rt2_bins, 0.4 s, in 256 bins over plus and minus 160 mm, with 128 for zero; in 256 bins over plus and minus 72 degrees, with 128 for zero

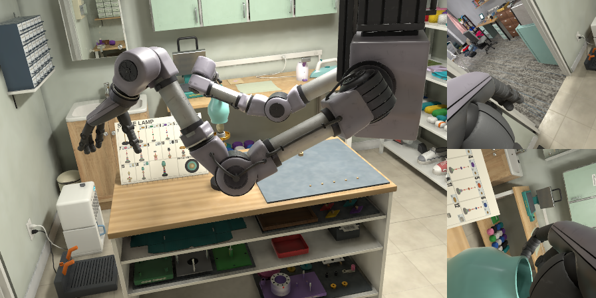R 629 -359 416, -37 -45 -81, 70 -71 8, 32, tips 15 14 112, 24 78 113, 5 45 62, -12 43 55, -28 40 51. L 593 425 535, 0 0 -100, -100 0 0, 96, tips 15 12 123, 26 -105 124, 5 -106 125, -16 -106 122, -40 -102 103. Base. Camera 27 1156 901, 34 -85 -41, -94 -34 -8

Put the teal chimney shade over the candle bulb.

0 127 128 90 128 128 128 210 128 128 128 128 128 128 128 128 128 128 128 128 128 128 128 128 128 128 128 128 128 0 128 128 128 128 128 128 128 128 128 128 128 128 128 128 128 128 128 128
